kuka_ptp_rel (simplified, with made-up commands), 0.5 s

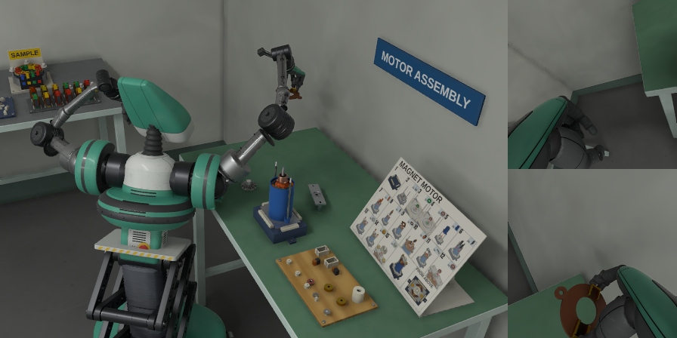R joints 1 138 36 69 110 -78 33, 620 -402 255, 0 0 -100, 91 -41 0, 83, tips 15 -2 125, 24 97 127, 6 96 125, -10 42 56, -22 42 51. L joints 104 61 -29 131 -83 107 -138, 411 183 159, -1 0 -100, -91 41 1, 8, tips 15 -31 124, 15 -63 126, 7 -44 74, -10 -40 66, -22 -39 59. Torso joints 81. Base. Camera -1364 -589 1161, 83 13 -54, 18 -98 3

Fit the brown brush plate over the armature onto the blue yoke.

R: PTP_REL {A1 -0.19, A2 0.17, A3 0.04, A4 -0.15, A5 0.05, A6 0.03, A7 0.01}
R: GRIP(68.2)
L: PTP_REL {A1 -0.19, A2 0.13, A3 0.03, A4 -0.07, A5 -0.05, A6 -0.13, A7 -0.20}
L: GRIP(7.3)
SET_base({forward 8.6, left 48.7, turn_left -13.99})
